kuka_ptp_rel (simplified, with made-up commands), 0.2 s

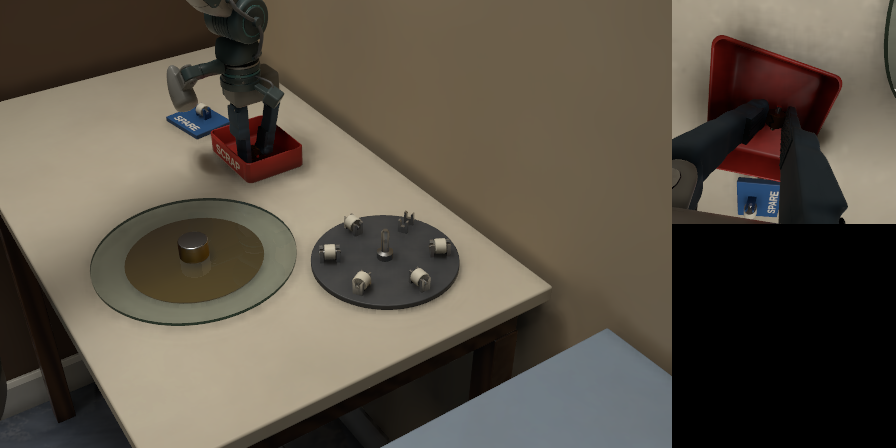R joints -35 64 73 0 43 -73, 581 378 18, 0 -1 -100, -95 -30 1, 20. Torso joints 266. Base. Camera 375 -898 777, 22 79 -58, 96 -28 -2

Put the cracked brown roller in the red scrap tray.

PTP_REL {A1 0.00, A2 -0.11, A3 0.20, A4 -0.01, A5 -0.08, A6 0.01}
GRIP(0.0)
